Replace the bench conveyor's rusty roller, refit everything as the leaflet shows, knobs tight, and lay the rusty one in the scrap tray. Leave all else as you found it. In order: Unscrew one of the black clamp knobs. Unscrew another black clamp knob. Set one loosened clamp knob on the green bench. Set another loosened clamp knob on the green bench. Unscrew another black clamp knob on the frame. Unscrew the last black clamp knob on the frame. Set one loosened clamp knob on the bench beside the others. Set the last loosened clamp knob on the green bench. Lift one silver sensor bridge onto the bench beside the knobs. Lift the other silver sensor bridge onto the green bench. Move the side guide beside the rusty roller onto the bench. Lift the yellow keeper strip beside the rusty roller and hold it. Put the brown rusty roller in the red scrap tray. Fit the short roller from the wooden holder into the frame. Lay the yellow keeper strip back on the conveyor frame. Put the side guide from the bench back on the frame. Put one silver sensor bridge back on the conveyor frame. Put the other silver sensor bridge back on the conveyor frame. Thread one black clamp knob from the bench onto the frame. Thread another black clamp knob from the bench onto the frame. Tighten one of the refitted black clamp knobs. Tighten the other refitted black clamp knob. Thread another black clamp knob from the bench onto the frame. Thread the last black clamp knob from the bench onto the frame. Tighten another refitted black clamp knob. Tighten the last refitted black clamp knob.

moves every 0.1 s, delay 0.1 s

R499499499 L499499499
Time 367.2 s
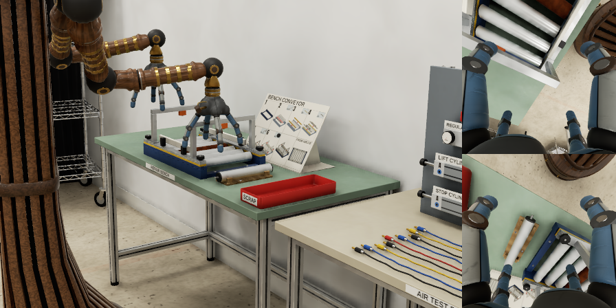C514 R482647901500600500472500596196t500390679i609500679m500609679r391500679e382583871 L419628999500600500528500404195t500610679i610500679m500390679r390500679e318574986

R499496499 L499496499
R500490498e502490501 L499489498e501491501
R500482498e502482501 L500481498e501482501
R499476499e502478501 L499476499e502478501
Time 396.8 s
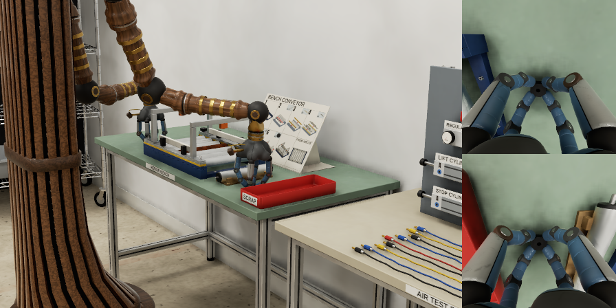C514 R519683883493599510520492598026t500476678i523501679m500522679r477501678e424598901 L408684999506599490402508519026t500521678i523499678m500476678r477500678e349609969

Rt500499500i501500500m500501500r499500500 Lt500501500i501500500m500499500r499500500
Rt500498500i501500500m500501500r498500500 Lt500502500i501500500m500499500r498500500
Rt500497500i501500499m499501499r497500500 Lt500503500i502501499m500499499r497500500
R500500500t500496500i502500499m500502499r496500500 L499499499t500504500i502501499m500498499r497500500
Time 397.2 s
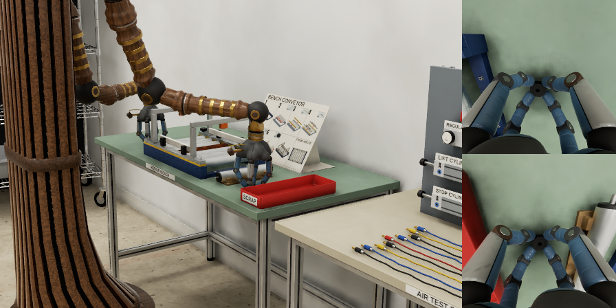C514 R519684883493599510520492598029t500476677i525501679m501525679r477501678e424598901 L408684999506599490402508519029t500522678i525499679m500473679r476500678e349609969

R500489500t500490501i508500499m499509499r490500501 L499490499t500510501i508501500m500493500r491500501
R499476500t500482502i515499500m500515500r482499502 L499479499t500518501i513500500m500487500r485500501
R499463501t500482501i518499500m500518500r481499501e502495510 L499469499t500518501i517500501m500483501r482500501
R500456503t500482501i518499501m500518501r482499501e505492513 L500464499t500517500i518500500m500482500r482500500
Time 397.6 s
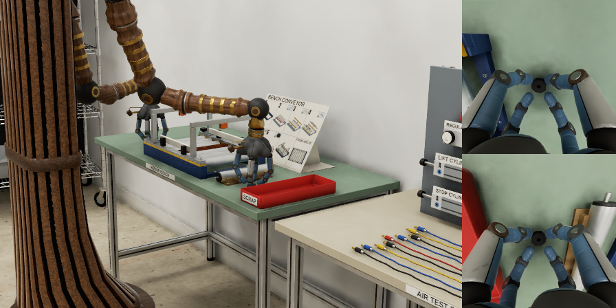C514 R520677883494599510520492598053t500462678i535500678m500535678r464501679e424597903 L408677999506599490402508519052t500536678i534500678m500465678r466500678e348609968

R503460516t500484500i518500500m500518500r483500500e507490516 L507462502t500516500i519500500m500481500r482500500e518496504
R506468529t500486500i516500500m500517500r484500500e508487519 L516464505t500516500i517500500m500483500r483500500
R509480540r489500500e508486520 L527475507m500489500
R510491545e508486520 L535485510
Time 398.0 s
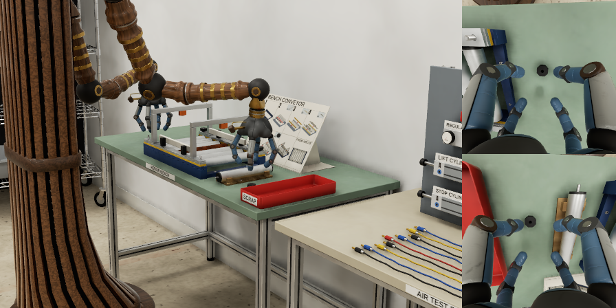C514 R521661890494599510520491598090t500444679i554500679m500553679r446500679e425594909 L411663999507599490402509519089t500554679i553500679m500446679r447500679e353608969

R510496547e508485519 L539492511
R511497547e509485518 L539495512
R510497546e510485518 L537495511
R509496545e510484517 L536495510
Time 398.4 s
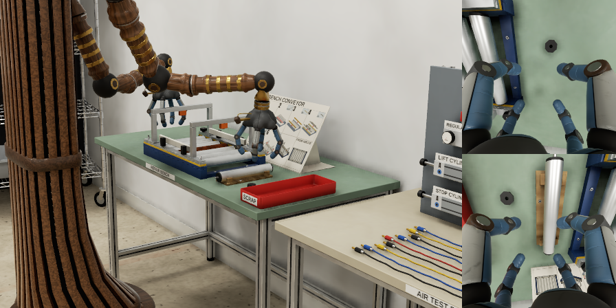C514 R526659911493599510520492598100t500440679i559500678m500560679r441500679e428588917 L428659999506599489402508519100t500560679i559500679m500440679r441500679e369602976

R509495543e510484515 L533496509
R508497538e511486512 L528497508
R506498531e510488510 L523497507
R505497524 L519497505
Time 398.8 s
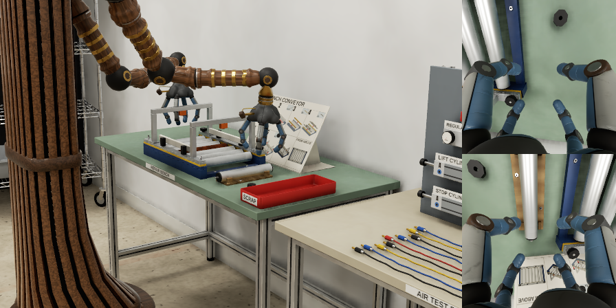C514 R531658932493599510520492598100t500440679i559500678m500560679r440500679e432580925 L444658999506599489402508519100t500560679i559500679m500440679r441500679e383594983

R504497519 L514498503
R502498512 L510498501
R500499505 L504498500
R500499501
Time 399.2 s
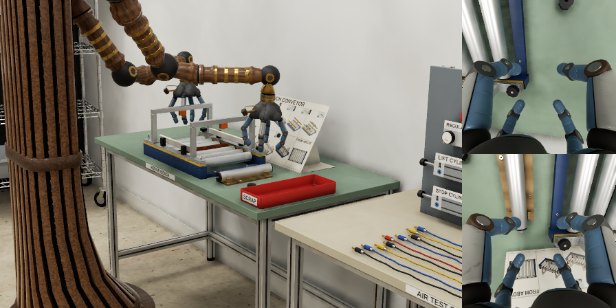C514 R533657940493599510520492598100t500440679i559500678m500560679r440500679e433578927 L450657999506599490402508519100t500560679i559500679m500440679r441500679e386592984

hold
L500499499
hold
hold
R499500499
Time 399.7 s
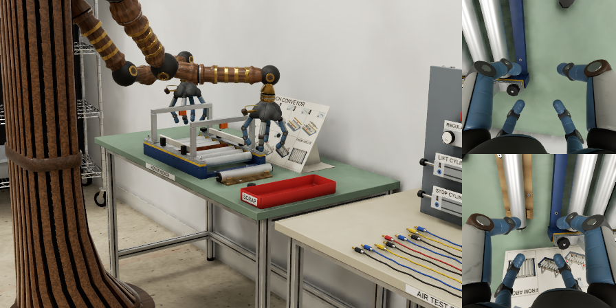C514 R533657940493599510520491598100t500440679i559500678m500560679r440500679e434578927 L450657999506599490402508519100t500560679i559500679m500440679r441500679e386592984

R498500499
hold
hold
hold
R500507499 L500507498
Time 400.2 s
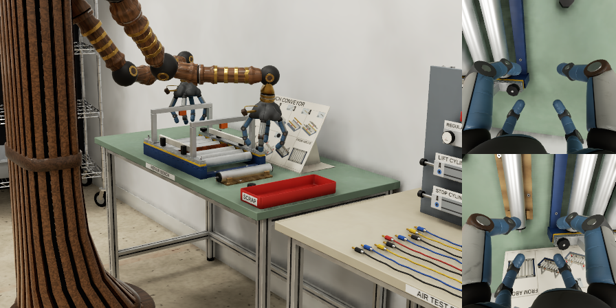C514 R533658940493599510520491598100t500440679i559500678m500560679r440500679e433578927 L450657999506599490402508519100t500560679i559500679m500440679r441500679e386592984

R500515498 L501514498
R500516498 L500515498
R500513498 L500513498
R499509498 L499510498
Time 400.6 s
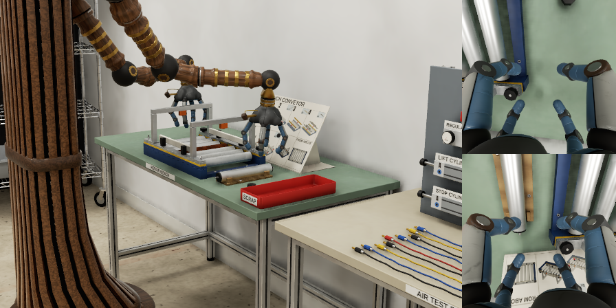C514 R533663940493599510520491598100t500440679i559500678m500560679r440500679e434579925 L451662999506599490402508519100t500560679i559500679m500440679r441500679e386592985

R499506500 L497506497
R496503511 L486502488
R492500521e500493508 L477500478
R487498520e495494509 L491499471
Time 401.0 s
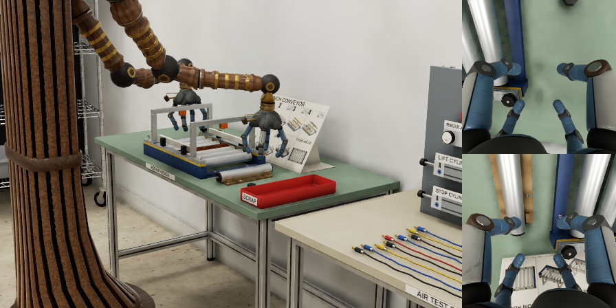C514 R533666943493599510520491598099t500440679i559500678m498559678r440500679e434579926 L447666999506599490402508519100t500560679i559500679m500440679r441500679e380597980

R483498514e491499506 L511499471
R480499505m505501501 L522499483
R479500496m507497500 L525500497
R481501486m508492500 L520499509m498496501
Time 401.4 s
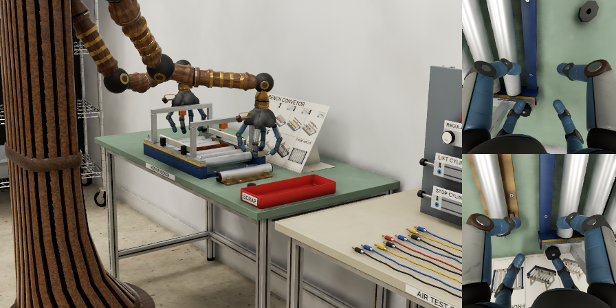C514 R527666949494599510521491597107t500440679i559500678m493567679r440500679e429579927 L450666999506599490402508519097t500560679i559500679m502443678r441500679e380598976

R487501477m509489499 L513498515m495494501
R501500469m506487498 L505497519m493495501
R515500470m502488498e520499494 L497498520m491500500
R525500489m500493499e532489501 L487499518m491506500
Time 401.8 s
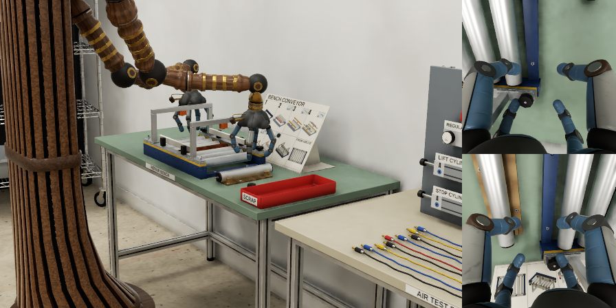C514 R522666940494599510520491598101t500440679i559500678m505560679r440500679e423584924 L457666999506599489402508520108t500560679i559500679m508432679r441500679e387593982

R527499511m496500500e536483505 L477499514m491511499
R515498522m495504501 L469499500m493515499
R499497524m496508502 L468500484m497515498
R488497519m499507501 L488499473m499509499e488511481
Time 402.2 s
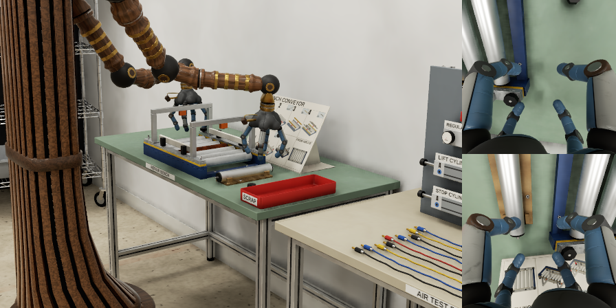C514 R533667942492599510520491598095t500440679i559500678m501554678r440500679e434579925 L449666999506599490402508519103t500560679i559500679m495437679r440500679e383595982

R482498513m503508501 L510498471m503502500
R480500505m504506501 L523499482m505497500
R479501496m507500500 L525500498m504493501
R481501487m507494500 L521500509m502489502
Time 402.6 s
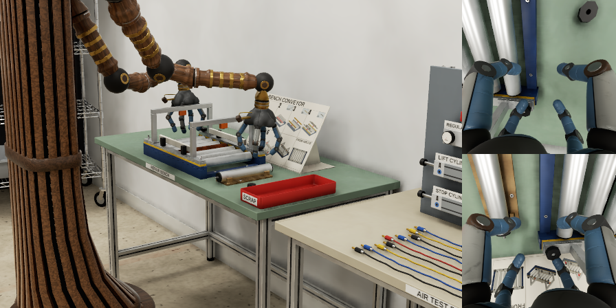C514 R527666948494599510521491597108t500440679i559500678m493568679r440500679e429580927 L450666999507599490402508519091t500560679i559500679m499450677r440500679e380598976

R486501479m508489499e490508495 L514499515m496487503
R500501470m507486499e503504495 L505498519m491489502
R515500469m502485498 L496498521m488495501
R525500487m500488498 L486499519m489503500
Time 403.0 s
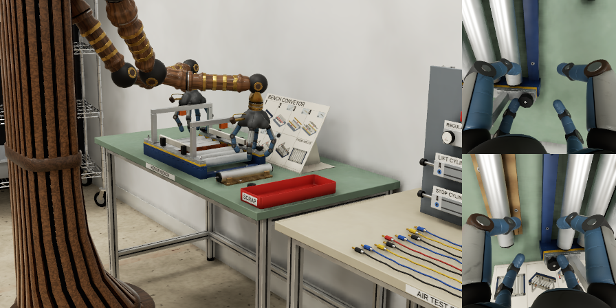C514 R523666939494599510519491598102t500440679i559500678m508562679r440500679e426584923 L457666999506599489402508520110t500560679i559500679m506430680r440500679e387592983

R527499510m496496499 L478499513m492508499
R515498522m497502501 L471499499m496512499
R499498525m496507502 L470499484m500512498
R488497520m497508502e495495508 L488499473m502508499
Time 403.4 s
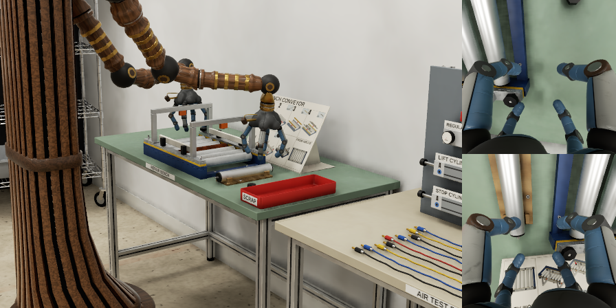C514 R533667942492599510520491598094t500440679i559500678m502553677r440500679e434579924 L449666999506599490402508519105t500560679i559500679m494435679r440500679e383595982

R482498514m502509501 L510499471m504503500
R479500506m504508501 L522499483m504500500
R479501497m508502500 L525500497m505494501
R481501487m507496500 L521500509m501491502
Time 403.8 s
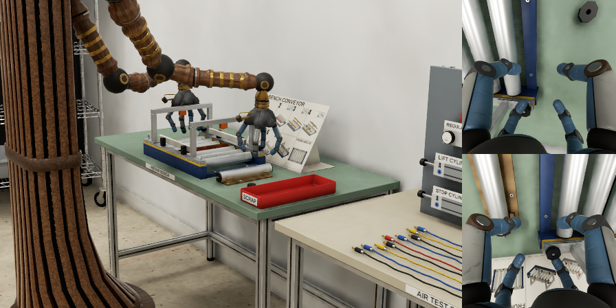C514 R527666948494599510521491597107t500440679i559500678m492567679r440500679e429580927 L450666999507599490402508519092t500560679i559500679m500448677r440500679e379598976

R486500478m508491499 L515499515m497489502
R499501470m507487499e503505493 L506498519m491490502
R514500469m503484499e518498495 L496498521m488496501
R525500487m500487499e531490499 L486498519m488503500
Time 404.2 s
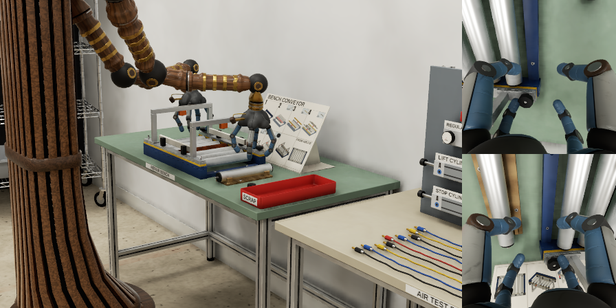C514 R522666941494599510519491598108t500440679i559500678m507568679r440500679e423584924 L457666999506599489402508520107t500560679i559500679m509433679r440500679e386593982

R528500508m495494500e536484504 L480499515m492509499
R518498511m497502500 L485500508m496512499
Rm496506501 Lm500511499
R498498500m497505501 Lm503504500
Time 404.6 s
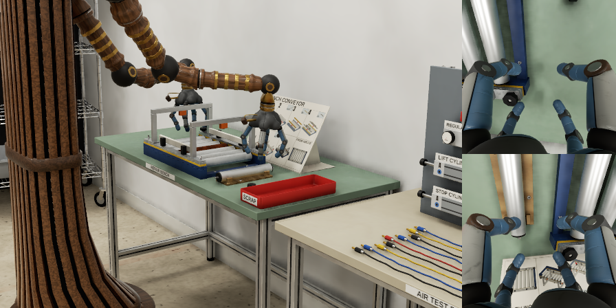C514 R533666940492599510520491598095t500440679i559500678m503554678r440500679e435579924 L452666999506599490402508519104t500560679i559500679m496436679r440500679e385593984

hold
L499498499m503500500
hold
R498500505 L492499495m501500500
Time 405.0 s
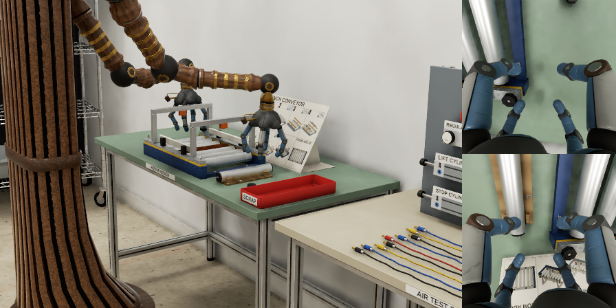C514 R533666940493599510520491598099t500440679i559500678m500559679r440500679e434579924 L451666999506599490402508519100t500560679i559500679m499440679r440500679e385593984

R496499516 L478499486e487511486
R492498520 L481499477
R486498516m502503500 L502499470
R482499509m505504500 L518500475
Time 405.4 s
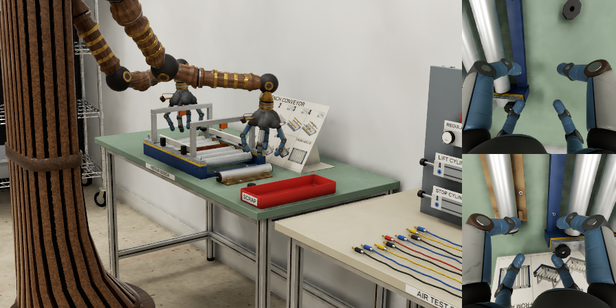C514 R531666946494599510521491597098t500440679i559500678m493557679r440500679e432579926 L446666999507599490402508519099t500560679i559500679m500441679r440500679e378598977

R479500502m507502500 L524500490
R479501492m509497500 L523500504m500494501
R482501482m508491499 L518500512m496493501
R493500473m509488499e497506494 L509499517m495492501
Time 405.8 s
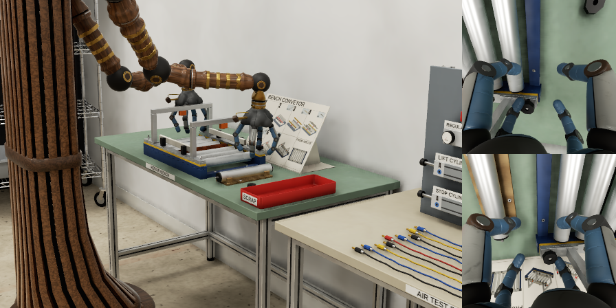C514 R524666948494599510520491598110t500440679i559500678m497570680r440500679e425582926 L454666999506599490402508520095t500560679i559500679m507445678r440500679e383596978

R509500467m505487498e512501495 L501498520
R521500478m501489498 L492498520m491502500
R528500500m496496500 L483499517m491508499
R522498518m495502501 L473499507m490513499
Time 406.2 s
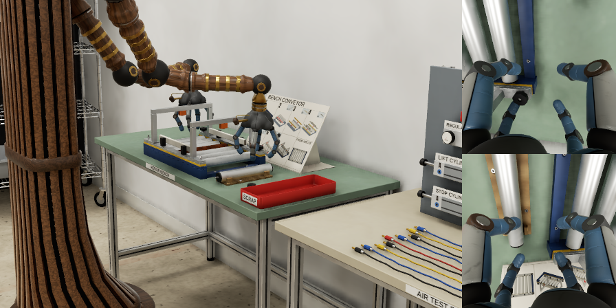C514 R526666937493599511520491598097t500440679i559500678m506557678r440500679e427583923 L456666999506599490402508520112t500560679i559500679m504428680r440500679e387592983

R507498524m496507502 L466499491m494515498
R493498522m497508502 L476499478m498514499
R485497517m500508501 L500499470m503506500
R481499510m504508501e488500505 L518499476m505500501
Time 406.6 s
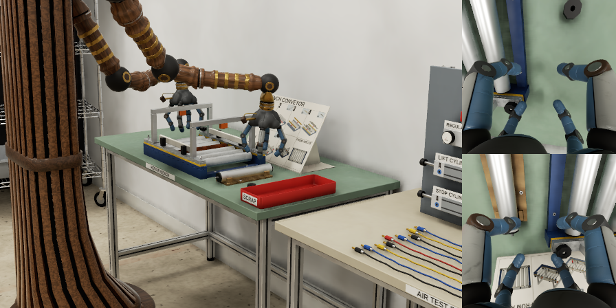C514 R531666946493599510521491597097t500440679i559500678m492557679r440500679e432579926 L445665999507599491402509519097t500560679i559500679m494443678r440500679e378599977

R479500501m510505501e484503503 L525500491m504495501
R480501492m510498500 L524501504m504490501
R483501483m507493499 L518500513m498487502
R493500474m505490499 L510499518m496487502
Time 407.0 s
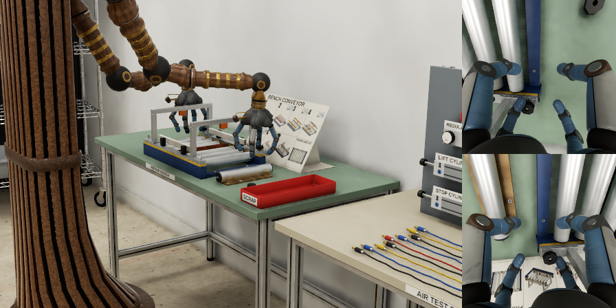C514 R524666947494599510520491598110t500440679i559500678m499570680r440500679e425581926 L454666999506599490402508520092t500560679i559500679m507448677r440500679e382596978

R508500468m502489499 L501498521m492491501e514488514
R520500479m498492499 L491498519m492500500
R528500500m497495499 L482499516m492506500
R522499517m496500500 L474499507m491511500
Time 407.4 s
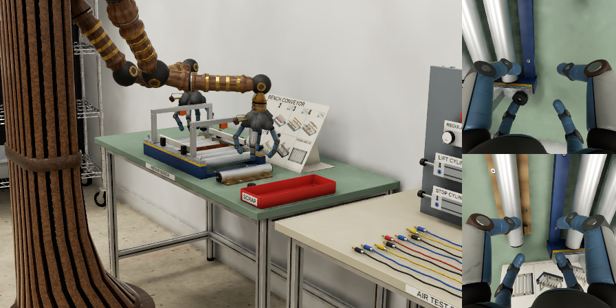C514 R526666937493599510520491598099t500440679i559500678m505558678r440500679e427584923 L456666999506599490402508520113t500560679i559500679m505427679r440500679e387592983

R507498524m496503501e516486510 L467500492m494515499
R493498523m496507502 L476500479m499516499
R484497518m500508502 L498499470m501512498
R481499509m503508501 L517499475m501506499
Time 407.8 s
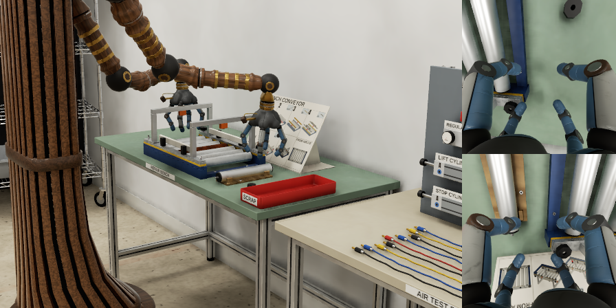C514 R531666947493599510520491597096t500440679i559500678m492556678r440500679e432579926 L446665999507599491402509519097t500560679i559500679m493443678r440500679e378599977

R479500502m510505501 L525501489m506500500
R480501492m511498500 L524501503m503492502
R483501483m507493499 L519501512m502484504
R493501474m506490499e495507494 L512500518m496479506
